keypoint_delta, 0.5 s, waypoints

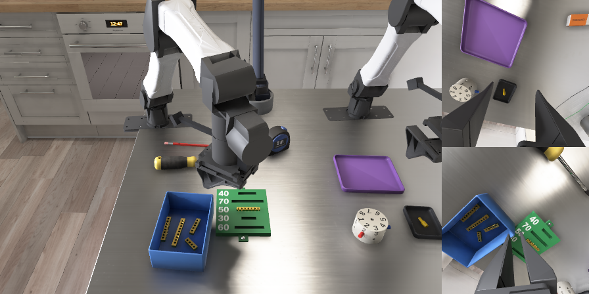R -30 511 531, -1 100 2, 55 -1 84, 18. L 423 472 574, 1 100 0, 100 -1 10, 75. Camera 595, -1 62 78, 100 1 0

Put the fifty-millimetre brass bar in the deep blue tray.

R570539500518501492480501505
